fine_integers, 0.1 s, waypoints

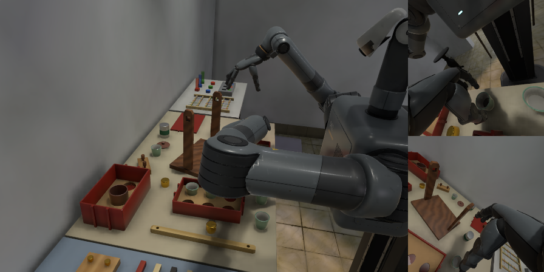R 389 -466 268, 0 0 -100, 100 0 0, 96, tips 17 -13 122, 29 106 124, 6 107 125, -18 107 121. L 281 -102 59, 0 0 -100, 87 50 0, 35, tips 17 -11 124, 27 -81 125, 6 -43 75, -13 -40 67. Base. Camera 346 695 636, 15 -88 -46, -98 -18 4
38866,-46583,26847,-22209,-22212,-2,9600,1683,-1268,12194,2905,10594,12350,560,10698,12462,-1797,10677,12109,28072,-10235,5905,-15684,-27202,36,3461,1697,-1115,12352,2667,-8118,12478,560,-4334,7461,-1310,-4019,6654,0,0,0

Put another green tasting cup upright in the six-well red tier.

38860,-46558,26875,-22212,-22213,-1,9600,1682,-1267,12195,2905,10593,12351,560,10697,12462,-1797,10676,12109,28082,-10249,5394,-15525,-27307,47,3492,1709,-1042,12353,2730,-8128,12481,560,-4335,7471,-1316,-4018,6664,0,-1,0
